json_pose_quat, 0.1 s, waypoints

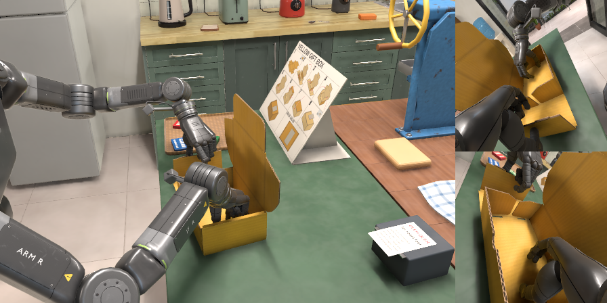R 515 2 17, 0 1 -100, 66 76 0, 48, tips 14 13 124, 23 76 125, 6 76 124, -10 42 60, -21 40 54. L 492 219 63, 3 -9 -100, -32 94 -10, 24, tips 16 -17 107, 17 -69 108, 7 -44 74, -10 -40 66, -21 -39 60. Base. Camera 331 -808 688, 20 85 -49, 97 -25 -3
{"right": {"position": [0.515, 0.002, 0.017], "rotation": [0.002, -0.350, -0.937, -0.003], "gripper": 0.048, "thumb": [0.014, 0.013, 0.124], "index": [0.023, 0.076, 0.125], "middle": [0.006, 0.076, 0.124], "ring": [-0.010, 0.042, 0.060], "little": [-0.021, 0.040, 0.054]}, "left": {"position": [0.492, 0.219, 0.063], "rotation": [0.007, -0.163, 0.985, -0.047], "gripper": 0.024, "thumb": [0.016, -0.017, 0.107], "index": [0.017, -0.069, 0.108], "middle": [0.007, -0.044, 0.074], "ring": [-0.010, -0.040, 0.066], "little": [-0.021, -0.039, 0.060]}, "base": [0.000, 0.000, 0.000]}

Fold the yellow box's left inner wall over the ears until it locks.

{"right": {"position": [0.512, 0.000, 0.001], "rotation": [0.003, -0.351, -0.936, -0.004], "gripper": 0.033, "thumb": [0.015, 0.020, 0.124], "index": [0.023, 0.075, 0.125], "middle": [0.006, 0.077, 0.124], "little": [-0.021, 0.040, 0.055]}, "left": {"position": [0.493, 0.223, 0.063], "rotation": [0.003, -0.138, 0.990, -0.037], "gripper": 0.020, "thumb": [0.017, -0.018, 0.106], "index": [0.018, -0.061, 0.108], "middle": [0.007, -0.044, 0.073], "ring": [-0.010, -0.041, 0.066]}, "base": [0.000, 0.000, 0.001]}
